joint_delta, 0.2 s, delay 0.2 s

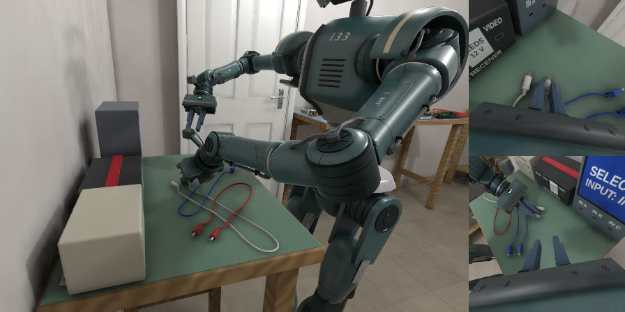R joints 66 86 -82 123 -75 37 -37, 406 -249 1032, 36 61 -71, 86 -50 1, 24. L joints 59 23 -89 96 -129 36 13, 454 -86 916, 28 -66 -69, -92 -39 0, 12. Torso joints 487. Base. Camera 559 601 1238, -32 -89 -33, -95 32 5

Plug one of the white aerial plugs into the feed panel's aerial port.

L477506561592376623660488
